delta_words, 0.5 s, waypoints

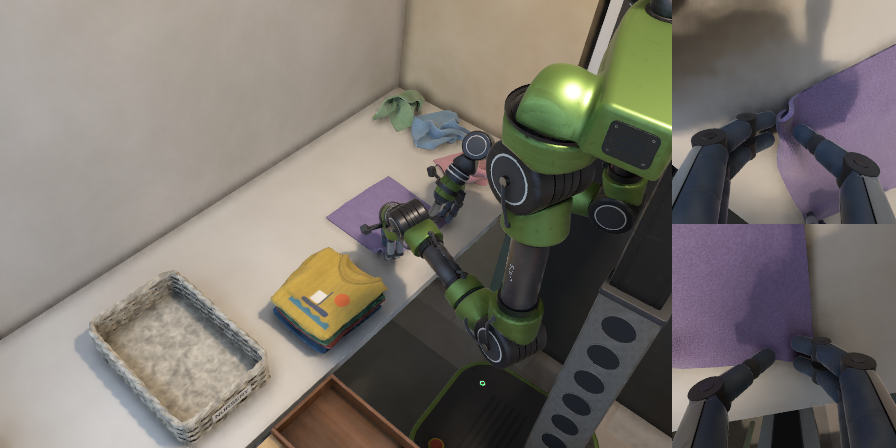R 292 1201 1195, -5 100 7, 78 0 63, 16, tips 0 -17 145, 12 16 147, -12 16 146. L 143 1201 1089, -5 98 17, -25 -18 95, 16, tips 0 18 146, 12 -16 147, -12 -16 147. Base. Camera 2050, 1 72 70, 100 -1 0

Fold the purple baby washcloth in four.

R right 2 up 2 tipaway 0 open 14t500492500i500508500m500508500 L up 2 near 2 tipaway 0 open 13t500508500i500492500m500492500 B500500500
